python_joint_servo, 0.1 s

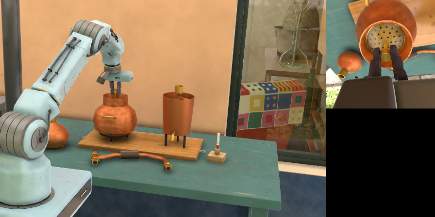R joints -77 51 20 61 -37 69 -13, 103 690 218, 0 21 -98, 100 -1 0, 17. Torso joints 496. Camera 640 -1081 669, -18 95 -27, 98 20 5
arm.servo_j([-1.346, 0.884, 0.347, 1.063, -0.639, 1.203, -0.219])
arm.gripper.move(0.017)
torso.move(0.496)

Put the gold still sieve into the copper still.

arm.servo_j([-1.346, 0.885, 0.347, 1.065, -0.639, 1.200, -0.218])
arm.gripper.move(0.031)
